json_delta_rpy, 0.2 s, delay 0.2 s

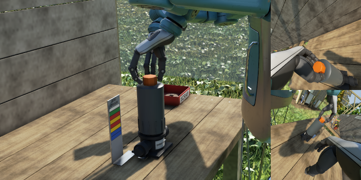R 423 -248 176, 0 0 -100, 25 97 0, 69, tips 15 4 125, 21 88 125, 4 89 125. L 411 3 226, 1 -1 -100, -92 -39 0, 46, tips 15 -16 125, 21 -77 125, 4 -77 125. Base. Camera 264 1024 509, 17 -94 -30, -98 -17 -5

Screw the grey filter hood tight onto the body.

{"left": {"position": {"x": 0.4, "y": -0.5, "z": 0.6}, "rotation": {"roll": 0.1, "pitch": 0.3, "yaw": 19.3}, "grip": 0.43, "thumb": {"thumb_x": -0.1, "thumb_y": -4.7, "thumb_z": -0.4}, "index": {"index_x": 0.3, "index_y": 4.0, "index_z": 0.0}, "middle": {"middle_x": 0.0, "middle_y": 5.1, "middle_z": 0.0}}}
